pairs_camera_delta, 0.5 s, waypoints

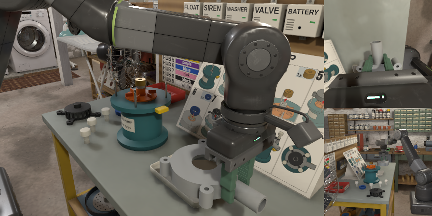R 122 134 418, 2 92 40, -78 26 -57, 29. Base. Camera 396, -1 -91 -41

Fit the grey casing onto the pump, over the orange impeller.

position x=-79 y=-163 z=+106 rotation rx=+0.6 ry=-0.2 rz=+0.4 grip=-29 | base forward=+0 left=+0 turn_left=+0.0
